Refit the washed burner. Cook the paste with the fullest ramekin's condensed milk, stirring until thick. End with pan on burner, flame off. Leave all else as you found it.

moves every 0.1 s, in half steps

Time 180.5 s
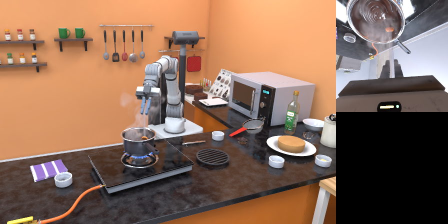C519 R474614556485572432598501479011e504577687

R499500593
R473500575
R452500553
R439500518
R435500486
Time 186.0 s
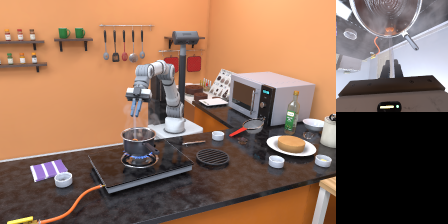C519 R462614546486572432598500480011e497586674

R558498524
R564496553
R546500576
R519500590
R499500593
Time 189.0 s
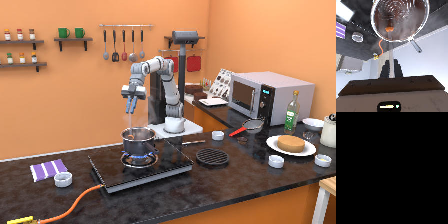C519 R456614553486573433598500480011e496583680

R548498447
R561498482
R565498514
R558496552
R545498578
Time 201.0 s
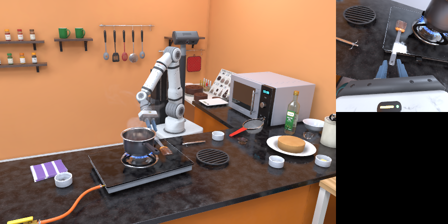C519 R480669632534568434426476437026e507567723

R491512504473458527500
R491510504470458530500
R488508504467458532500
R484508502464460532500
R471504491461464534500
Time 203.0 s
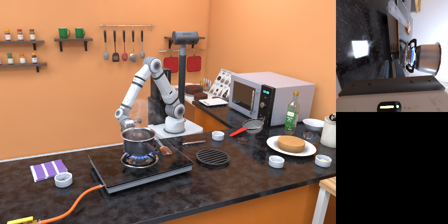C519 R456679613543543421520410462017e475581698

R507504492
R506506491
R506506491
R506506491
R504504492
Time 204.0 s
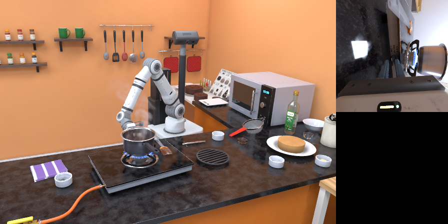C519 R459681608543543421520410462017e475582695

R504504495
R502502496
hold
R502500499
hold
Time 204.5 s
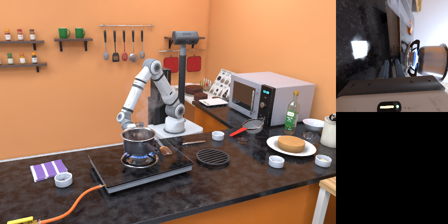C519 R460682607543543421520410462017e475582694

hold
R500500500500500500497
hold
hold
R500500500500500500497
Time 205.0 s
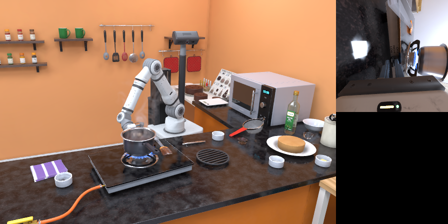C519 R460682607543543421520410462014e475582694

hold
R500500500500500500497
hold
hold
hold
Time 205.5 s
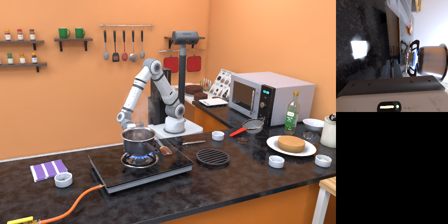C519 R460682607543542420520409463009e475582694

hold
R500502500506506488500
R500502500514514475500
R500502500523522461500
R500502500529528449500
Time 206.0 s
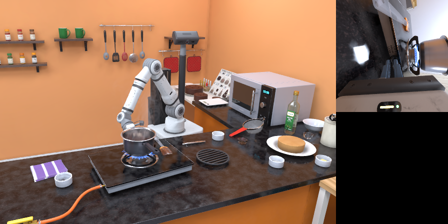C519 R460682607543542420501412453009e475582694

R500502500533532441500
R502502499535534437500
R500502497536534434500
R502502496536536431497
R504502495536534434500
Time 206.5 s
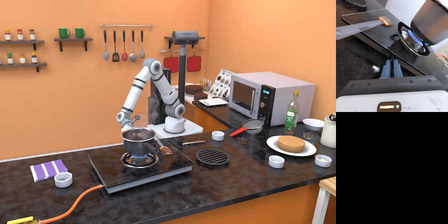C519 R459682608543542420440448439009e475582694

R504502495532532439500
R504502495528528447500
R504502495525524457500
R504502495519518466500
R504502495515514474500
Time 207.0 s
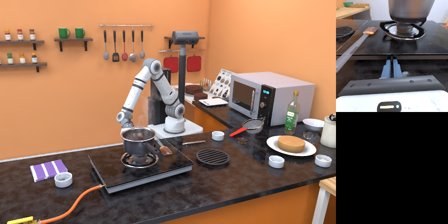C519 R459682608543542420413496451007e475582694

R504502495508508484500
R504502495504502495500
hold
hold
R502500499500500500500
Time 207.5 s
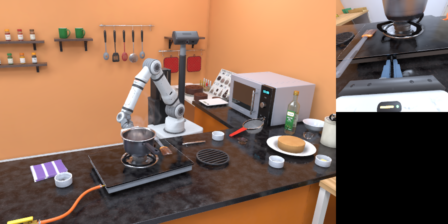C519 R459682608543543420411503454008e475582694

hold
hold
hold
R500500500500500500500
hold
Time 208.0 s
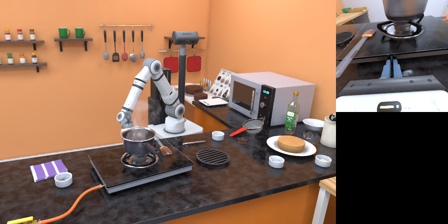C519 R459682608543543420412502453007e475582694

hold
hold
R500500500502500499528
hold
hold
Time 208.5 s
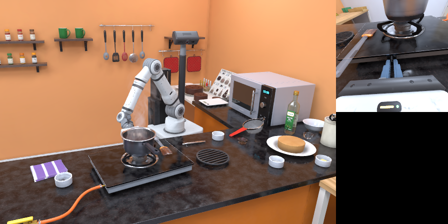C519 R459682608543543420412502453013e475582694

hold
hold
hold
hold
hold
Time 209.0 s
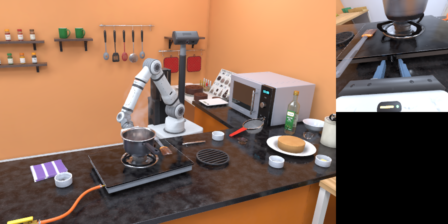C519 R459682608543543421412503453035e475582694

R493486515500500497500
R486472528
R485462536500498500500
R498460534501494502500
R540458520505482504500
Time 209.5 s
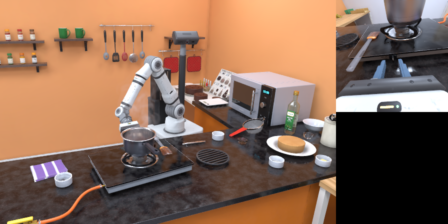C519 R457674614545543422412503452035e478579701

R582456504510470507500
R611458495514462512500
R621460495515458514500
R624464500516456518500
R625468507518454521500
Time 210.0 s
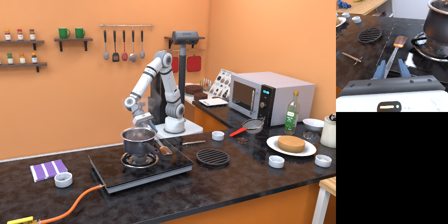C519 R486663615562558447434502425035e494572705

R623470516519454526500
R621474523520454530500
R616480529520456537500
R609486534520458540500
R597492538518460544500
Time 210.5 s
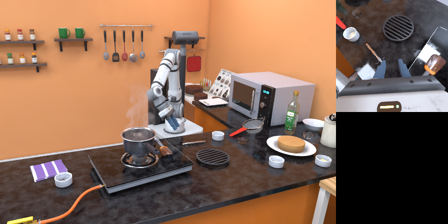C519 R518657621554583486470503405035e509568711

R585502541516462548500
R576508543512464551500
R568514545509466553500
R559518543505468554500
R551520542499468553500
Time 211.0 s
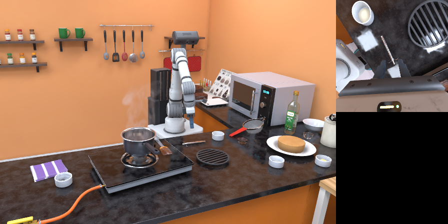C519 R538660633508599507501507400035e518567715

R547520537494468552500
R544518530488468551500
R537524520484470546500
R527532513483474537500
R507542502488484521500
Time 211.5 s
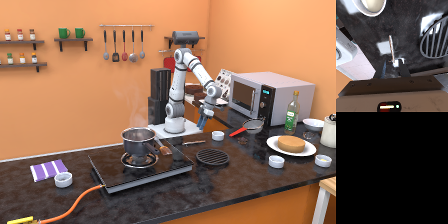C519 R549666640464593491527501404035e526568715

R489546496495494506500
R486532495
hold
hold
hold
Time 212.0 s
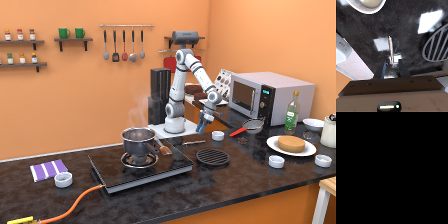C519 R547673639461591488530500405035e527569713

R495512496500500500493
R489526496
R484540495
R481546494
R482546493
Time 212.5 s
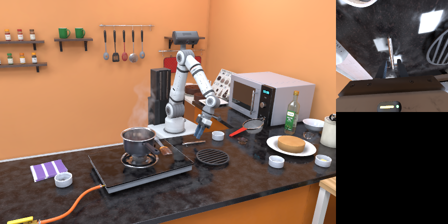C519 R544681638461591488530500405028e529570709

R482544493
R486534495500500500500
R489524498
R494510499
hold
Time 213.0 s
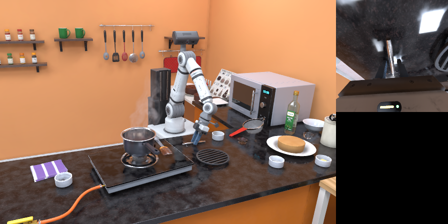C519 R541689637461591488530500404028e530571704

R499500498
hold
R500500500500500500493
hold
hold
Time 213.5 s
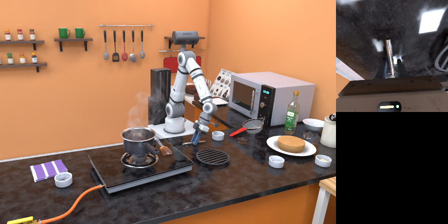C519 R540689637461591488530500404027e530571704

hold
R500500500500500500493
hold
R500500500500500500495
hold
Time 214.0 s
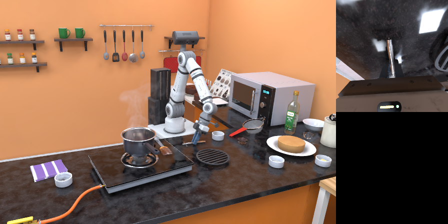C519 R540689637461591488530500404013e530571704

R500500500500500500495
hold
hold
R500472500
R504440502500498500500
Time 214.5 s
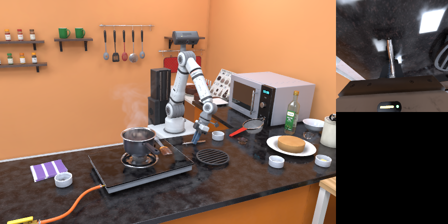C519 R541687637461591488530500404012e530571705

R519418513500488500500
R542416526500476500500
R572440547500458500500
R593470566500442500500
R599486576500436500500
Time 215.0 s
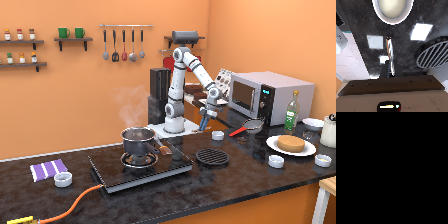C519 R555670647466591476557500418012e524567722

R596490583500436500500
R591492587500436500500
R589494591502434499500
R583494595503434500500
R579494601502436499500
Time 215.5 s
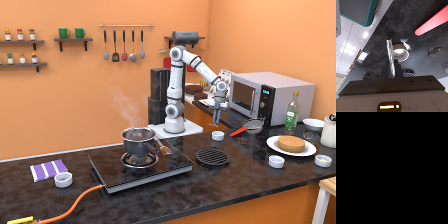C519 R580667670485591461594500466012e517566731

R577496605502436499500
R572498608502434499500
R569500613502434499500
R564502617502436499500
R561502619501438502500
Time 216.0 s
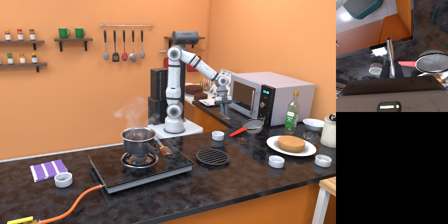C519 R599666700510591460597500525012e512566733

R556502623501440502500
R549504628502440499500
R542506631502442499500
R535506631503444500500
R527508631503444500500
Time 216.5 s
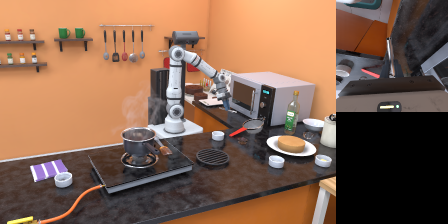C519 R611667734529591471569501572012e516566733

R519508633502446499500
R513508635500448500500
R505508635501448502500
R495508635503448500500
R488508636502450499500
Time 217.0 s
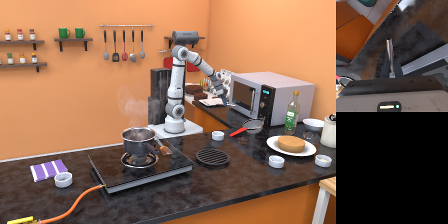C519 R614669770539591488527501596012e522566736

R480510634500452500500
R471512633501454502500
R464518623503456500500
R466540602503462500500
R473564575501472502500
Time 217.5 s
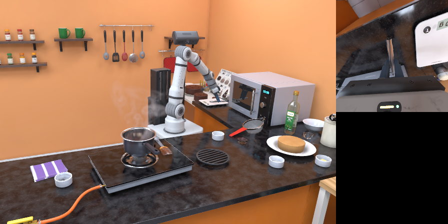C519 R606674803541591505486501599012e528568745

R485572541501484502500
R495562514
R500536500
hold
hold
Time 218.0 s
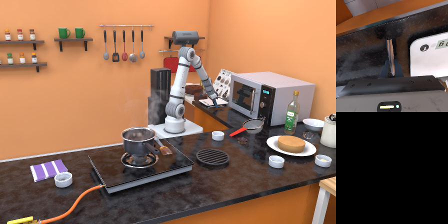C519 R604687809540591508479500598012e534570753

R500500500
hold
hold
R502502499
R502504499
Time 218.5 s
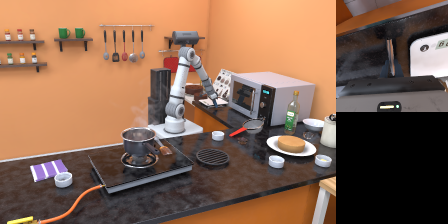C519 R604687809540591508479500598012e534570753

R500508500
R499508498
R500510500
R500510500
R500508500
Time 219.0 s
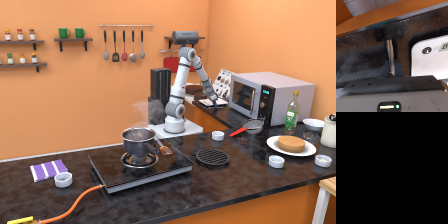C519 R604689809540591508479500598012e535570754

R500498500
hold
hold
hold
hold
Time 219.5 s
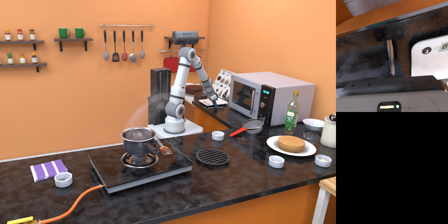C519 R604689809540591508479500598012e535570754

hold
R500500500500500500520
hold
hold
hold
